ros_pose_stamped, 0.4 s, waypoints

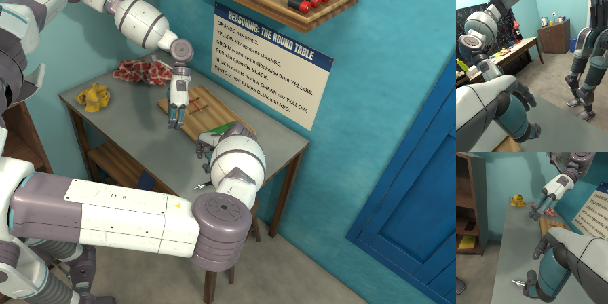R 535 176 137, -21 -3 -98, -18 98 1, 16, tips 24 33 133, 25 84 135, 8 54 92. L 448 368 184, -19 -2 -98, -8 100 0, 41, tips 21 -27 153, 33 -88 154, 9 -89 154. Base. Camera 368 -681 1110, 20 67 -72, 98 -20 8
right_pose: {position: {x: 0.5351, y: 0.1759, z: 0.1371}, orientation: {x: 0.088, y: -0.990, z: 0.006, w: 0.107}}
right_gripper: {position: 0.0159}
right_thumb: {thumb_x: 0.0241, thumb_y: 0.0327, thumb_z: 0.1334}
right_index: {index_x: 0.0255, index_y: 0.0837, index_z: 0.1353}
right_middle: {middle_x: 0.0084, middle_y: 0.0543, middle_z: 0.0925}
left_pose: {position: {x: 0.4481, y: 0.3684, z: 0.1840}, orientation: {x: 0.040, y: -0.994, z: 0.006, w: 0.098}}
left_gripper: {position: 0.0407}
left_thumb: {thumb_x: 0.0212, thumb_y: -0.0272, thumb_z: 0.1533}
left_index: {index_x: 0.0334, index_y: -0.0882, index_z: 0.1544}
left_middle: {middle_x: 0.0093, middle_y: -0.0885, middle_z: 0.1542}
base: {forward: 0.0000, left: 0.0000, turn_left: 0.000}

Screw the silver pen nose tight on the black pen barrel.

right_pose: {position: {x: 0.5308, y: 0.1747, z: 0.1411}, orientation: {x: 0.087, y: -0.990, z: 0.010, w: 0.113}}
right_thumb: {thumb_x: 0.0242, thumb_y: 0.0329, thumb_z: 0.1333}
right_index: {index_x: 0.0269, index_y: 0.0844, index_z: 0.1355}
right_middle: {middle_x: 0.0084, middle_y: 0.0544, middle_z: 0.0921}
left_pose: {position: {x: 0.4485, y: 0.3685, z: 0.1840}, orientation: {x: 0.040, y: -0.994, z: 0.005, w: 0.098}}
left_gripper: {position: 0.0406}
left_thumb: {thumb_x: 0.0211, thumb_y: -0.0271, thumb_z: 0.1532}
left_index: {index_x: 0.0333, index_y: -0.0891, index_z: 0.1544}
left_middle: {middle_x: 0.0093, middle_y: -0.0888, middle_z: 0.1542}
base: {forward: 0.0002, left: -0.0002, turn_left: 0.000}
